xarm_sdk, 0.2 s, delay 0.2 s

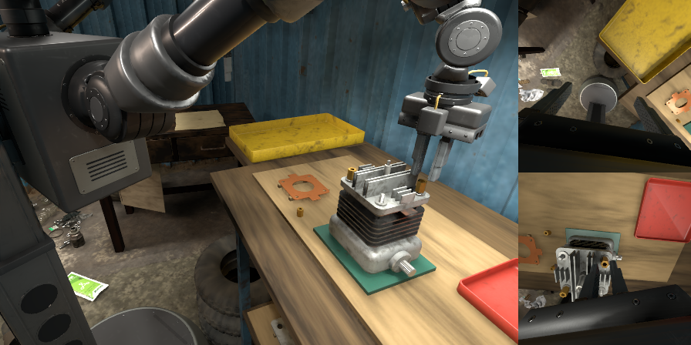R 358 -641 1053, 0 0 -100, -22 -97 0, 19. L 551 48 1102, 0 0 -100, 0 -100 0, 110. Camera -173 -690 1297, 70 53 -48, 61 -79 0
right.set_servo_cartesian([357.9, -640.9, 1052.6, 180.0, -0.1, -13.0])
right.set_gripper_position(147)
left.set_servo_cartesian([550.6, 48.1, 1102.1, -180.0, 0.0, 0.0])
left.set_gripper_position(850)

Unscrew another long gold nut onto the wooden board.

right.set_servo_cartesian([358.3, -640.7, 1043.1, 179.8, 0.0, -53.1])
left.set_servo_cartesian([550.5, 47.8, 1102.0, -180.0, 0.0, 0.1])
